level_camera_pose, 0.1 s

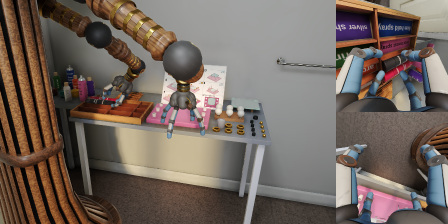R 75 558 1108, 0 100 0, -84 0 55, 195, tips 0 -110 179, 109 0 179, 0 109 179, -109 0 179. L -341 574 1496, -63 76 14, -68 -46 -57, 76, tips 0 48 179, 49 0 179, -1 -48 178, -48 0 179. Base. Camera 653, 1 40 92, 100 -2 0
R519639527500600500416500555195t500500500i500500500m500500500r500500500 L415643624437576514432454443076t500500500i500500500m500500500r500500500 B500500500

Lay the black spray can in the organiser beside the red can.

L417643625437577511435455439077i501500500m501499501
